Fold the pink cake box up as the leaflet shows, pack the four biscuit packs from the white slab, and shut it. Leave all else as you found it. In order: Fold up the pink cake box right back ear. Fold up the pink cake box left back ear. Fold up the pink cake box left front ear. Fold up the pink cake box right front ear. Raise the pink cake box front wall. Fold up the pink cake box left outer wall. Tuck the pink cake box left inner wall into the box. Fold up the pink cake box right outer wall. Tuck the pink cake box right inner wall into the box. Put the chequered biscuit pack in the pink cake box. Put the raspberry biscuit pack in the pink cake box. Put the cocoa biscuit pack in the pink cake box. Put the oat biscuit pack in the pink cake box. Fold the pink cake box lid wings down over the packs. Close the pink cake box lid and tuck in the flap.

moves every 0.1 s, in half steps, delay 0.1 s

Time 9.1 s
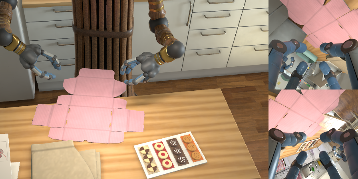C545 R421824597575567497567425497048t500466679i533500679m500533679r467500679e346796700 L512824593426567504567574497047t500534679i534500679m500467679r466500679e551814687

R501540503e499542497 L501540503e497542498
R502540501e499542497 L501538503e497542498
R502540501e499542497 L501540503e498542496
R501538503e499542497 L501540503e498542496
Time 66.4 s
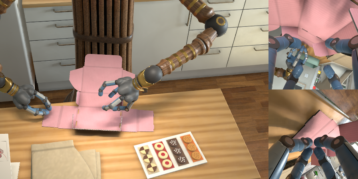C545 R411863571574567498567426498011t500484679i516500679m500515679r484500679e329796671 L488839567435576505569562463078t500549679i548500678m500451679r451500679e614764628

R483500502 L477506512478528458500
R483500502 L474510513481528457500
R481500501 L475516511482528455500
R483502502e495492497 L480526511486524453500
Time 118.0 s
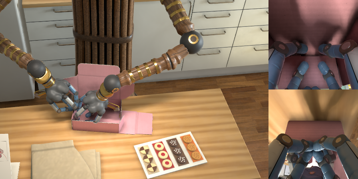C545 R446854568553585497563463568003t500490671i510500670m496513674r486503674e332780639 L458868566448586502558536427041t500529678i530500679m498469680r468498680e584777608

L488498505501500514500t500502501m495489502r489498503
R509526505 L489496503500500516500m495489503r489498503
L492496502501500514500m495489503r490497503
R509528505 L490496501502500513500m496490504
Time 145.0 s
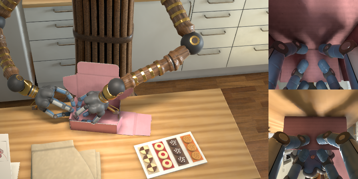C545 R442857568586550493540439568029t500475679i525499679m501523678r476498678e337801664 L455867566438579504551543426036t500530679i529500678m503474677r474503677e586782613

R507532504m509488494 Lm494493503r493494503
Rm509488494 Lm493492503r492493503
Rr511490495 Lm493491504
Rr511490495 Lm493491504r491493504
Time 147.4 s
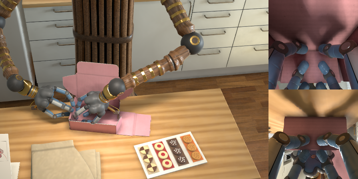C545 R441857568586550493541439568030t500475679i523502678m499525678r475500678e337801665 L456867566438579503551543426038t500529679i529500678m500472678r470500678e586782613

Ri500501500r507495498 Lm496491504
Ri501499500m507493498
Ri501499501r508494499 Lm495490504
Ri502498501m508492498r508493499
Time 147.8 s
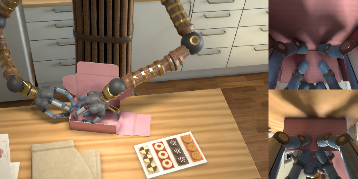C545 R441857568587550493540439568031t500475679i523502679m498526679r474502679e337802665 L456867566438578503551543426038t500529679i529500678m500472678r471500679e586782613

Ri502498501
R516526504m509491498 Lm495489504
R515522506i501499500r508492498
R513516505 L492502502r493499503
R510512506m509491498r508492498
R509510505 Lm495489504
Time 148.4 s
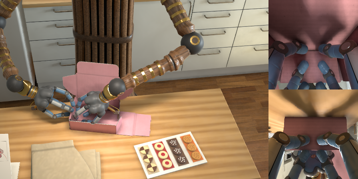C545 R441856568586550493541439568029t500475679i524501679m500524679r476500679e337802665 L456867566438578503551544426039t500529679i529500678m500471679r470499679e586782613

R509510505r506493498 L493500505m495489504
Rm506494497
Rm506495498r504495498
Rm505496498r504496498
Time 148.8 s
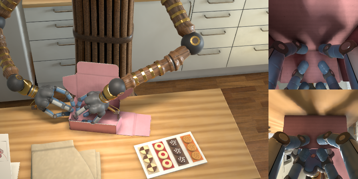C545 R442856568586551494541439568027t500475679i525500679m502522679r478498679e336801665 L456867566438579503551543426039t500529679i529500678m500471679r470499679e586782613

Rr503496498
Rm504497498r503497498 Lm496489503
R507514504r502497498 Lr495500502
R500510500502498501500m504498499r502498499e502496488
R497508498501498503500t500497500i503500500m503501499r499498499e500494484 L496502502
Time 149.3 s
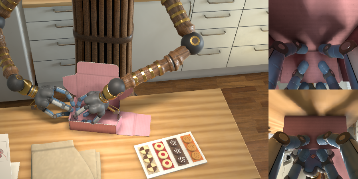C545 R441856568586551494541439568028t500475679i525500679m502523678r477498678e336801664 L456867566438579503551543426040t500529679i529500678m499470679r470499679e586782613

R504504498501498514500t500492500i509500500m503508499r492498500e487474470
R512502500502500529500t500487500i516500500m502515499r484497500 L498502503
R518498501502500536500t500486500i515500500m502521500r478497501 Lm499492503r498500501
R521496503501500538500t500490500m501521501r478498501 L497502505m499493503r499501500
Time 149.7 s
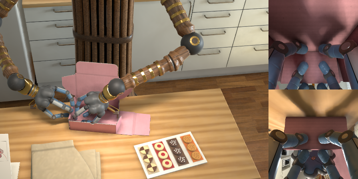C545 R442856567579561496547444568047t500465679i535500678m503531676r468498677e332792656 L455867566438579503551543426044t500529679i529500678m497465680r466499681e586782613

R520492502500500537500m498510502r491502502 L495500504m500498501r503501498
R521492503501500535500m497506503r496503502e498438418 L493500505m499500500r504499498
R526492503502500536500m496506504r496504503 Lm498502499r504497498
R529494502502500533500t500498500i502500500m495510504r492505503 L488498505m497501500r501496500
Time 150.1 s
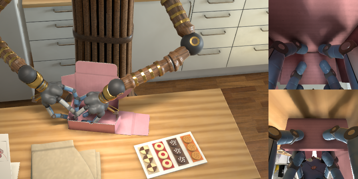C545 R444855567560580496561457567061t500458679i542500678m504538676r461496676e330779640 L455868566438578503551544426043t500528678i529500678m502465681r471503679e586783614

R529498502500500521500m494512504r489506504 Lt500502501m495500500r499495500
R528502504m493513504r487506504 Lm494499500r497494501
R525506505500498504500m492515505r485507505 Lt500504502m493499500r496493501
Rm492516505r484507505 Li501501501m492498500r495492501
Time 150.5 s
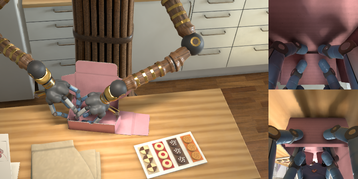C545 R445854566551586497565464567063t500456679i544499679m503538677r463497676e331775635 L456868566436576503550545426038t500528678i529499678m504470680r474504678e587784616

R522508506m493516504r482508505 Lt500504502m491498500r495491502
Rm493516504r481508505 Lt500505502m491497500r494490502
Rm494517503r480508505 Lm490496500r493489502
Rr478509505
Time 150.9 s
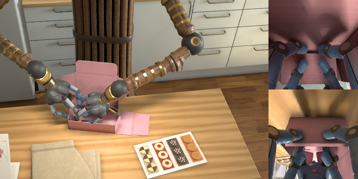C545 R445854566551586497565464567065t500456679i544500679m500540679r463498677e331775635 L456867566435576503550546426036t500528678i529500679m503472679r473503678e587785616

Rm495518503r477509505 Lm490495501r493489501
Rm495518503r476509505 Lt500506502r493489501
R519508506501500503500t500503500i498500500m498506502r489505504 L484498507m490494501r493489501
R499508511501500491500t500509500i492500501m500494501r502502503 L491498508m490494501r493488501
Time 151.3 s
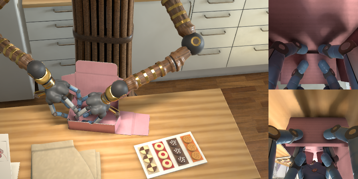C545 R445854566552585496565463566066t500456679i544500679m499542679r462500677e331776636 L456867566434575503550546426037t500528678i529500679m500471678r471501678e588785617

R474510513500500477500t500512500i489500500m501489500r507500502 L498498508501504487500t500506502i501501500r493489501
R466510511497500468500t500499500i502500500m503488500r510500501 L501500505t500506502
R471506506497500466500t500500499i498500499m503493499r506498499 Lm496497501r496495501
R482504503498500464500t500510496i485500495m501488494r513499494e510554563 L502502504500502496500m497498501r498496501
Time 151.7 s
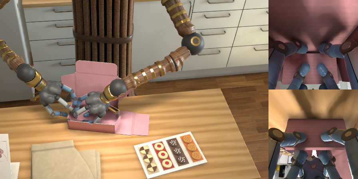C545 R440855568570572495555451567050t500462679i540500679m500531679r470500679e328786652 L456867566438578504551544426043t500531679i530500679m492468679r467492679e587783614

R488504500498500464500t500503500i497500500m500498500r503500500 Lm498499501r499497501
R492504502498500464500t500505501i496500501m500497501r503500501 Lm501500501r500499501
R492504502498500464500i500500502m500506503r495500503 Lt500503501m503501500r501501500
R495504501497500466500t500504501r496500501 Lm504502500r501503500
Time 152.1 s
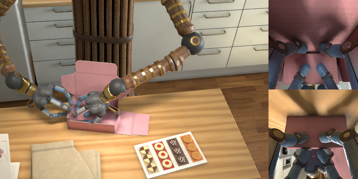C545 R438855568587550494540439568039t500469679i532500679m500527679r474500679e334799665 L456867566438579504550543425044t500531679i530500679m492467680r467491679e587782614

R497502501497502468500t500505500i495500500e542546524 Li499500500m508502500r501504500
R501504503t500505500i495500500 Lt500502501m507502499r501504500
R503502502500500496500i495500500 Lr501504500
R506502501t500507496i490500495m500488495r512500495 Lr501505500
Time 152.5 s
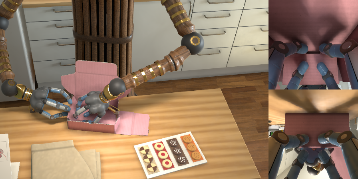C545 R438855567593536493531434569037t500474679i527500679m500531679r470500679e340805669 L456867566439579504550543425042t500531679i530500679m500470679r469496679e586782614

R506502501t500514493i480500489m500476489r524500489 Lt500502502m500501500r501506500
R505500503t500499501i500500501m500496501r503500501 L499502502r501506500
R505500503t500497502i503500502m500503501r498499501 L496502502t500502501
R505502503t500501499i499500500m501496497r505499496 L492502502t500502501r500501500
